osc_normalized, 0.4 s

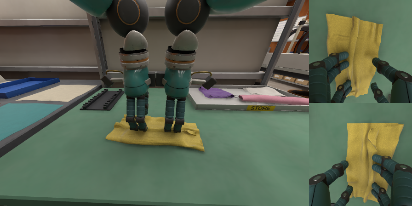R 463 -48 35, 14 3 -99, -99 7 -14, 50, tips 0 -35 146, 12 33 147, -12 33 147. L 468 33 34, 13 -5 -99, 98 -13 13, 50, tips 0 34 145, 12 -33 146, -12 -33 147. Base. Head 0 26. Camera 200 0 212, 90 0 -44, 0 -100 0

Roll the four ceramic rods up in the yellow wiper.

[0.057, -0.006, -0.020, 0.000, 0.000, 0.000, 0.21, 0.000, 0.000, 0.000, 0.000, 0.000, 0.000, 0.000, 0.000, 0.000, 0.056, -0.006, -0.023, 0.000, 0.000, 0.000, 0.21, 0.000, 0.000, 0.000, 0.000, 0.000, 0.000, 0.000, 0.000, 0.000, 0.000, 0.000, 0.000, 0.000, 0.000]
